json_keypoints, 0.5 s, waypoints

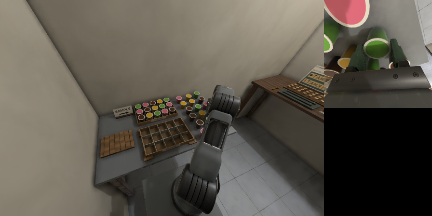R 464 -414 56, 0 0 -100, -39 -92 0, 50. Camera 18 141 662, 68 -22 -70, -31 -95 0
{"arm": {"points": [463.6, -413.8, 175.7, 477.5, -381.7, 55.8, 450.0, -446.0, 55.7]}}

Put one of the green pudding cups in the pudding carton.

{"arm": {"points": [461.0, -368.1, 250.5, 476.4, -337.7, 130.5, 446.2, -398.9, 130.5]}}
